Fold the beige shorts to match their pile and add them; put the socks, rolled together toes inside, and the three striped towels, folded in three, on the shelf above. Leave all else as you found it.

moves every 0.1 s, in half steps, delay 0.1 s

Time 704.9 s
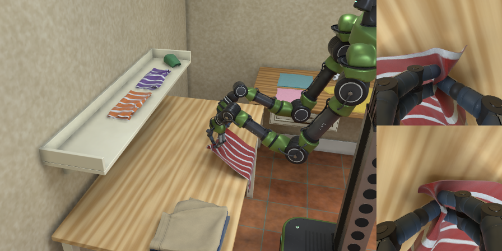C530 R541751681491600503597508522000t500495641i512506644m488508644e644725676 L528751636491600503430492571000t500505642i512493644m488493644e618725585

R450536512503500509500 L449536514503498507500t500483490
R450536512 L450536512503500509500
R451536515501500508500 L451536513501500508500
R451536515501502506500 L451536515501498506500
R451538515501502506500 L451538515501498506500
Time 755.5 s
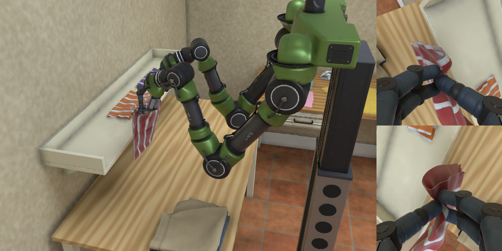C530 R467650595452587514586543527000t500495642i512508644m488508644e549685596 L454650549452587514442457569000t500505641i512493644m488496644e525687515

R464514509 L466514509
R462516510 L462514510
R464514511500500502500 L464514511
R464514511 L464514509
R464512511 L464512509
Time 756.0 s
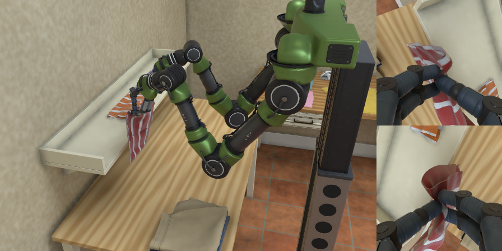C530 R459653597452587514586543527000t500495642i512508644m488508644e548684597 L445653551452587514442457569000t500505641i512493644m488496644e523686515

R464512511 L464510509
R464510511 L462510508
R462510508 L462510508
R462508508 L462510508
R462508510 L464508511
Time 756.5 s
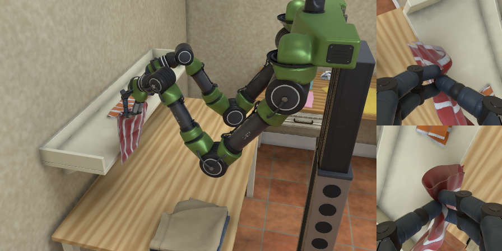C530 R451656599452587514586543527000t500495642i512508644m488508644e546683598 L437656553452587514442457569000t500505641i512493644m488496644e522685515

R464506511 L466504511
R466502511 L466500511
R468498509 L466498511
R468498511 L466498511
R466498511 L466500511
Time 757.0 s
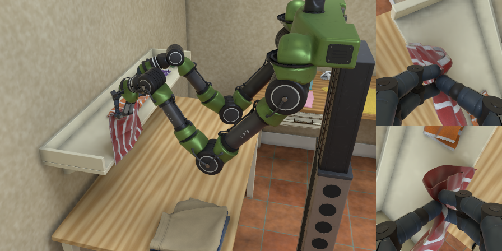C530 R441657601452587514586543527000t500495642i512508644m488508644e541680600 L428657555452587514442457569000t500505641i512493644m488496644e517681516

R466498511 L468498509
R466498511 L468498509
R468498509 L468498509
R468498509 L466498511
R468498509 L466496511
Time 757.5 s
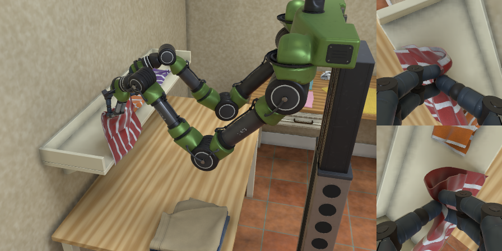C530 R433657603452587514586543527000t500495642i512508644m488508644e538676601 L420657557452587514442457569000t500505641i512493644m488496644e514679517

R466498511 L466498511
R466496511 L466496511
R466498511 L466498509
R466498511 L466498509
R468498511 L468498509
